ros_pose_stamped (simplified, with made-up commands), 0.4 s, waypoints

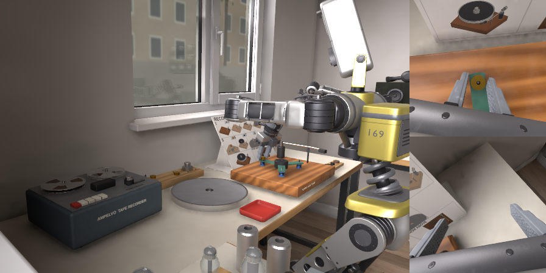R 549 -404 952, 54 -14 -83, -24 -97 0, 110. L 460 -38 819, 36 -8 -93, -19 -98 1, 32. Base. Camera -435 1052 1172, 76 -62 -19, -63 -77 1
right_pose: {position: {x: 0.5486, y: -0.4044, z: 0.9516}, orientation: {x: 0.949, y: -0.117, z: 0.290, w: 0.036}}
right_gripper: {position: 0.1100}
left_pose: {position: {x: 0.4601, y: -0.0375, z: 0.8186}, orientation: {x: 0.978, y: -0.091, z: 0.186, w: 0.022}}
left_gripper: {position: 0.0324}
base: {forward: 0.0000, left: 0.0000, turn_left: 0.000}

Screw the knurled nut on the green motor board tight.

right_pose: {position: {x: 0.5486, y: -0.4043, z: 0.9515}, orientation: {x: 0.949, y: -0.117, z: 0.290, w: 0.035}}
left_pose: {position: {x: 0.4604, y: -0.0379, z: 0.8168}, orientation: {x: 0.950, y: 0.309, z: 0.031, w: -0.006}}
base: {forward: -0.0002, left: 0.0000, turn_left: 0.000}
